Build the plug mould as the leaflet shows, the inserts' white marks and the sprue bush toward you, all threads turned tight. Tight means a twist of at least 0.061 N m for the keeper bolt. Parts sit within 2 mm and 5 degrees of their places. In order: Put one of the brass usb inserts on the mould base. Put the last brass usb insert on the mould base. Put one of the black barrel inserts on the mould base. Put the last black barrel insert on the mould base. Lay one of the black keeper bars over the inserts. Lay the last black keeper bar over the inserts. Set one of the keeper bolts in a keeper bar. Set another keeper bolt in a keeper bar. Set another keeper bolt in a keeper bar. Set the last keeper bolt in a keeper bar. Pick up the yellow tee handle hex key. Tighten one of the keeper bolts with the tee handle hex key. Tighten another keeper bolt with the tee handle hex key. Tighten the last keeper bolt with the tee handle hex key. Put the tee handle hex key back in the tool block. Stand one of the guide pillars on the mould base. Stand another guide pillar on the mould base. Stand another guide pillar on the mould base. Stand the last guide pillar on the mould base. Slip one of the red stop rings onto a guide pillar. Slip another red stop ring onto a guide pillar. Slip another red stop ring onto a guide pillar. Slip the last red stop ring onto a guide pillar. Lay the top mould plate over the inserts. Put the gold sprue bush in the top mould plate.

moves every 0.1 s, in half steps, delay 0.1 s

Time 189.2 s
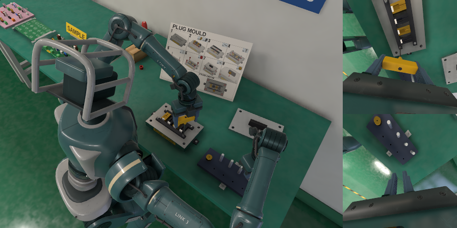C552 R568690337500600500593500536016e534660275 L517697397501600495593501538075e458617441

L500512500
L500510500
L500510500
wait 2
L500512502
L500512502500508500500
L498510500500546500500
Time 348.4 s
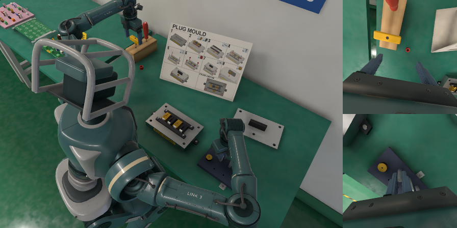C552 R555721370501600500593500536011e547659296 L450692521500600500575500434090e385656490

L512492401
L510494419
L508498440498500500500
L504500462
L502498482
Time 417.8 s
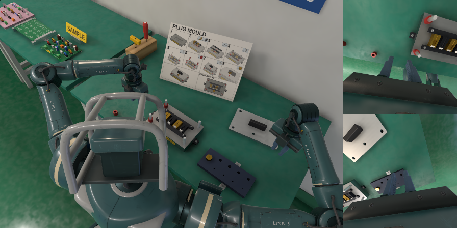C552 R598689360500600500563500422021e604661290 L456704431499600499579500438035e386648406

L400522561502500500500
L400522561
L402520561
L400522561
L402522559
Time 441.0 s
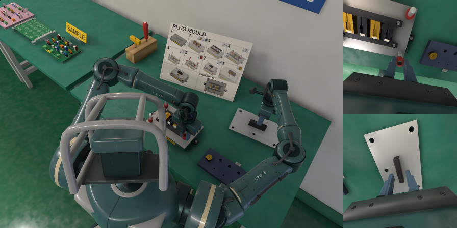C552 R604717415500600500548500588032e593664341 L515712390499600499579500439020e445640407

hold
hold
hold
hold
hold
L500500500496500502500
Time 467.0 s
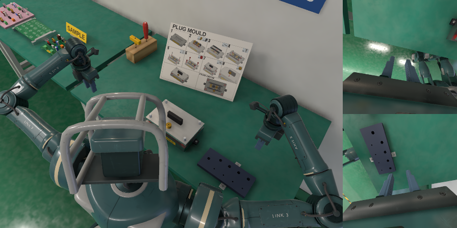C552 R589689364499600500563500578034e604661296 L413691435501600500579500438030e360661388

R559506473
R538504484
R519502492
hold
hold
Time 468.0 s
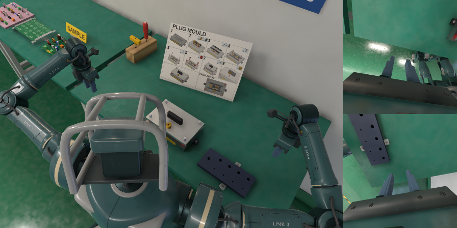C552 R598690360500600500563500578034e604664291 L412691435500600500579500438030e360661388

hold
hold
hold
hold
hold
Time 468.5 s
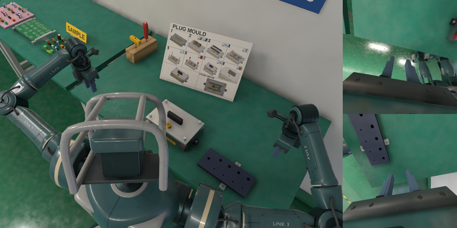C552 R598690360500600500563500578034e604664291 L412691435500600500579500438030e360661388

done
